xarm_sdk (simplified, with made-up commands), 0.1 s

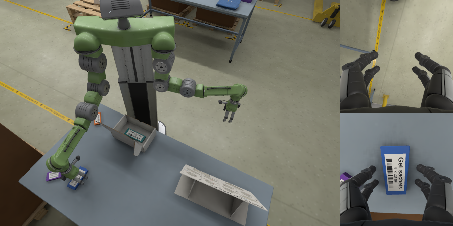R 570 -344 825, -1 0 -100, 42 91 0, 89, tips 18 -53 146, 18 52 147, -18 52 146, -18 -53 147. L 207 642 924, 0 0 -100, -96 27 0, 80, tips 19 48 147, 18 -48 147, -18 -48 147, -18 48 147. Base. Camera 936 173 1959, -59 5 -80, 5 100 2
right.set_servo_cartesian([569.6, -344.2, 825.2, 179.9, -0.4, 154.9])
right.set_gripper_position(603)
right.move_thumb(18.2, -53.0, 146.4)
right.move_index(18.4, 52.5, 146.6)
right.move_middle(-18.4, 52.4, 146.3)
right.move_ring(-18.4, -52.7, 146.9)
left.set_servo_cartesian([206.7, 642.2, 924.1, -179.9, -0.2, -105.7])
left.set_gripper_position(539)
left.move_thumb(18.7, 47.8, 146.7)
left.move_index(18.4, -48.2, 146.5)
left.move_middle(-18.4, -48.0, 146.7)
left.move_ring(-18.4, 47.5, 146.9)
base.move(0.0, 0.0, 0.0)

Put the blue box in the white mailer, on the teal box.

right.set_servo_cartesian([569.6, -343.8, 815.6, 180.0, -0.2, 154.9])
right.set_gripper_position(605)
right.move_thumb(18.2, -53.1, 146.4)
right.move_index(18.4, 52.8, 146.6)
right.move_middle(-18.4, 53.4, 146.2)
right.move_ring(-18.4, -53.0, 146.9)
left.set_servo_cartesian([206.4, 642.4, 923.9, -179.8, -0.2, -105.7])
left.set_gripper_position(538)
left.move_thumb(18.7, 47.6, 147.1)
left.move_index(18.4, -47.9, 146.5)
left.move_middle(-18.4, -47.7, 146.7)
left.move_ring(-18.4, 47.8, 146.9)
base.move(-0.1, 0.1, 0.0)
